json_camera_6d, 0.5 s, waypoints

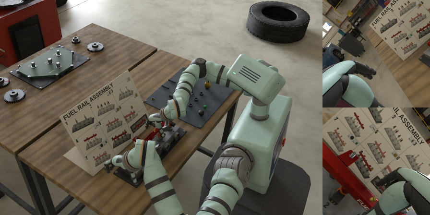R -30 102 1456, -2 74 67, -82 -40 41, 54, tips 13 -7 104, 13 82 106, 6 37 63. L -129 223 1104, -3 75 66, 87 34 -36, 81, tips 13 10 103, 18 -89 104, 3 -89 105. Base. Camera 1170, 3 -75 -66
{"right": {"position": [-0.030, 0.102, 1.456], "rotation": [-0.567, 0.547, -0.616, -0.824, -0.395, 0.406], "gripper": 0.054, "thumb": [0.013, -0.007, 0.104], "index": [0.013, 0.082, 0.106], "middle": [0.006, 0.037, 0.063]}, "left": {"position": [-0.129, 0.223, 1.104], "rotation": [0.492, -0.562, 0.664, 0.870, 0.340, -0.357], "gripper": 0.081, "thumb": [0.013, 0.010, 0.103], "index": [0.018, -0.089, 0.104], "middle": [0.003, -0.089, 0.105]}, "base": [0.000, 0.000, 0.000]}

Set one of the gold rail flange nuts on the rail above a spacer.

{"right": {"position": [-0.013, 0.059, 1.469], "rotation": [-0.566, 0.548, -0.616, -0.824, -0.390, 0.410], "gripper": 0.032, "thumb": [0.013, 0.005, 0.095], "index": [0.014, 0.061, 0.091], "middle": [0.006, 0.037, 0.063]}, "left": {"position": [-0.128, 0.223, 1.103], "rotation": [0.492, -0.562, 0.665, 0.870, 0.342, -0.355], "gripper": 0.081, "thumb": [0.013, 0.010, 0.103], "index": [0.018, -0.089, 0.104], "middle": [0.003, -0.089, 0.105]}, "base": [0.000, 0.000, 0.000]}
